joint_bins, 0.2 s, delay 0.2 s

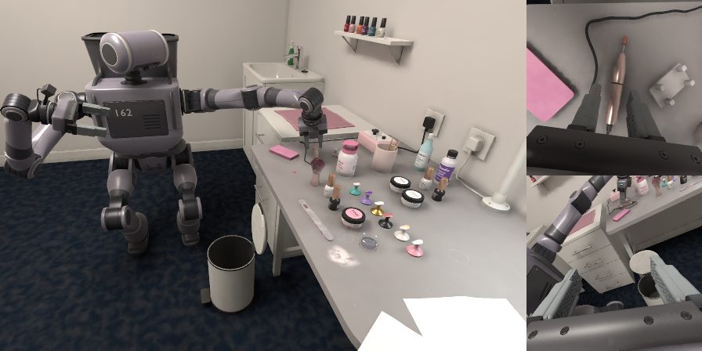R joints 59 24 -20 104 -72 83 -9, 410 -57 905, -9 96 -27, 96 1 -28, 94. L joints 109 45 -106 25 -109 111 133, 449 636 794, -34 31 -89, 34 92 19, 37. Torso joints 75. Camera 1355 181 1229, -83 24 -50, 26 97 4

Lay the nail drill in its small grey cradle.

128 128 128 128 128 128 128 255 125 133 129 135 129 126 133 91 128
